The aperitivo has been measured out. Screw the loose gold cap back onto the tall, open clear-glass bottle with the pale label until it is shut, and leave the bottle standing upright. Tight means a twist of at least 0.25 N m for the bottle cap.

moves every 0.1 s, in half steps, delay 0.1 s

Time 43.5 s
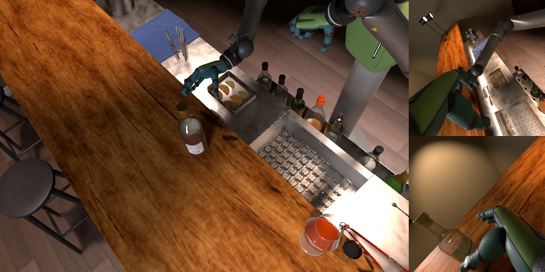C562 R469716401472526407404500529096t515488623i521606624m504606625r487607622l472601604e535706518 L553666403500600500568500426069t515496624i524411625m506411625r490460566l478461559e625676369

done
